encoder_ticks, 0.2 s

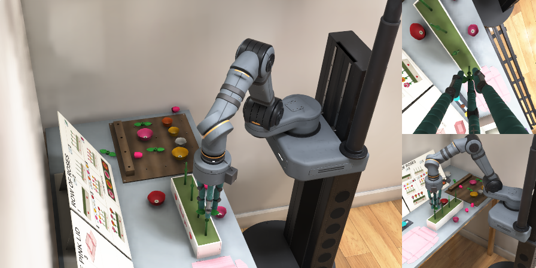R joints -15 -31 20 102 -19 69 -75, 455 284 156, 0 -1 -100, -98 -21 0, 27. Torso joints 714. Base. Camera 821 1331 1332, -23 -74 -63, -96 27 5
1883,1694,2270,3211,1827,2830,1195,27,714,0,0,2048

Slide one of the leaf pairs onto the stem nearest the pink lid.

1885,1691,2275,3223,1834,2809,1202,21,714,0,0,2048
